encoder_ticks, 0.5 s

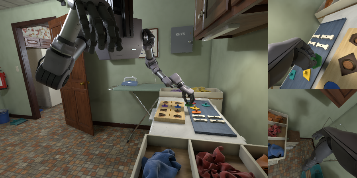R joints 36 42 127 48 -115 26, 486 -386 488, 0 0 -100, 100 0 0, 96, tips 15 -12 123, 26 105 124, 5 106 125, -16 106 122, -40 102 103. L joints -47 41 116 -7 -32 47, 280 431 93, 7 9 -99, -99 -7 -8, 8, tips 15 -35 124, 21 -57 125, 5 -59 125, -12 -43 56, -28 -40 51. Torso joints 792. Base. Camera 797 -548 460, -75 62 -22, 64 76 -5
2455,2525,3491,2590,736,2347,96,15,-12,123,26,105,124,5,106,125,-16,106,122,-40,102,103,1518,2511,3362,1966,1688,2583,8,15,-35,124,21,-57,125,5,-59,125,-12,-43,56,-28,-40,51,792,0,0,2048

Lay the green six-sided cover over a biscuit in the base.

2455,2524,3491,2590,736,2347,96,15,-12,123,26,105,124,5,106,125,-16,106,122,-40,102,103,1624,2166,3487,2161,1504,1860,0,18,-60,114,20,-44,120,5,-47,119,-12,-44,56,-27,-39,51,792,0,0,2048
